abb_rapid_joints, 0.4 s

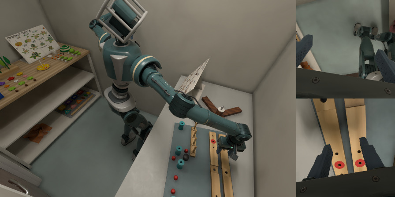R joints 59 107 -91 66 -67 66 92, 174 -738 99, 1 2 -100, -68 74 0, 49. L joints 150 85 -114 125 -65 115 -136, 284 362 351, 1 0 -100, -1 -100 0, 110. Torso joints 432. Base. Camera -358 -762 865, 43 56 -71, 79 -61 0
T_ROB_R: MoveAbsJ [59.0,106.7,-91.1,66.4,-67.1,66.2,91.9], vmax, fine, tool0;
T_ROB_R: g_MoveTo 48.7;
T_ROB_L: MoveAbsJ [149.9,84.9,-114.4,124.7,-64.8,115.4,-136.0], vmax, fine, tool0;
T_ROB_L: g_MoveTo 110.0;
Set_torso [431.6];
Set_base [0.0,0.0,0.0];

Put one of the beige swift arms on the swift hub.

T_ROB_R: MoveAbsJ [58.7,109.3,-100.8,66.5,-60.1,58.8,89.6], vmax, fine, tool0;
T_ROB_L: MoveAbsJ [149.9,85.0,-114.4,124.8,-64.8,115.4,-136.1], vmax, fine, tool0;
